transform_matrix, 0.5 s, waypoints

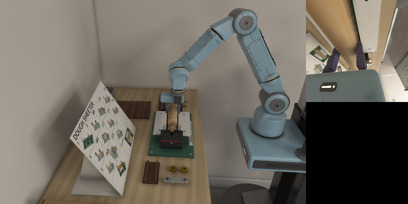R 507 71 129, -1 -1 -100, -100 0 1, 41. Base. Camera 521 1126 783, 8 -86 -50, -100 -9 -1
matrix: 0.004 -1.000 -0.010 0.507 -1.000 -0.004 -0.010 0.071 0.010 0.010 -1.000 0.129; gripper: 0.041
base: 0.000 0.000 0.000

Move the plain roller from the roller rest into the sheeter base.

matrix: 0.004 -1.000 -0.007 0.507 -1.000 -0.004 -0.010 0.072 0.010 0.007 -1.000 0.123; gripper: 0.033
